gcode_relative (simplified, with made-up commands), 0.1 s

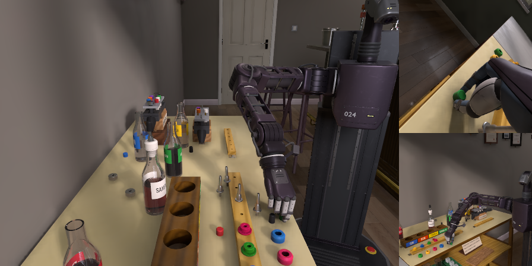R 586 -197 814, 0 0 -100, 86 51 0, 5, tips 13 26 104, 13 52 105, 5 36 57, -8 34 51, -17 33 47. Base. Camera 1188 -165 1245, -86 -36 -35, -38 93 -1

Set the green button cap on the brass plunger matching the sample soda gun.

G91 G1 X0.0 Y0.0 Z0.0 A0.0 B0.0 C0.0 S0.0
